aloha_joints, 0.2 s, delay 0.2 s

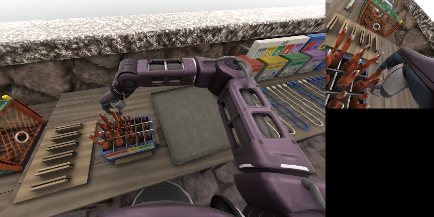R joints 97 9 -90 102 88 -53 18, 396 181 178, -3 3 -100, 19 98 2, 18, tips 12 18 104, 13 58 106, 6 38 54, -9 35 48, -18 35 44. Torso joints 635. Base. Head -1 50. Camera 128 -3 520, 64 -2 -77, -3 -100 0
[1.688, 0.159, -1.567, 1.776, 1.532, -0.917, 0.307, 0.22, 0.012, 0.018, 0.104, 0.013, 0.058, 0.106, 0.006, 0.038, 0.054, -0.009, 0.035, 0.048, -0.018, 0.035, 0.044, 0.635, 0.000, 0.000, 0.000, -0.026, 0.872]

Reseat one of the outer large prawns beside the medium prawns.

[1.697, 0.158, -1.559, 1.777, 1.543, -0.926, 0.308, 0.04, 0.013, 0.025, 0.103, 0.013, 0.051, 0.104, 0.006, 0.038, 0.054, -0.009, 0.035, 0.048, -0.018, 0.035, 0.044, 0.635, 0.000, 0.000, 0.000, -0.026, 0.872]
